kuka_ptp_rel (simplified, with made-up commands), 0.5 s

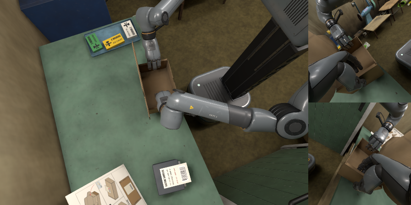R joints 23 37 -31 97 70 -69 -47, 537 -131 868, 0 0 -100, 19 98 0, 31, tips 17 23 123, 26 70 125, 6 71 125, -15 70 121. L joints 41 34 -44 78 85 -72 -65, 571 94 867, -1 0 -100, 12 99 0, 30, tips 17 -24 123, 26 -70 124, 6 -70 124, -15 -70 121. Torso joints 742. Base. Camera 699 296 1657, -10 -28 -96, -93 36 -1

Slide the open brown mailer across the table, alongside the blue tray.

R: PTP_REL {A1 -0.05, A2 -0.17, A3 -0.17, A4 -0.43, A5 -0.04, A6 0.26, A7 -0.30}
R: GRIP(30.4)
L: PTP_REL {A1 0.06, A2 -0.38, A3 -0.15, A4 -0.75, A5 -0.05, A6 0.17, A7 -0.43}
L: GRIP(30.0)
SET_base({forward -0.1, left 0.0, turn_left -0.04})
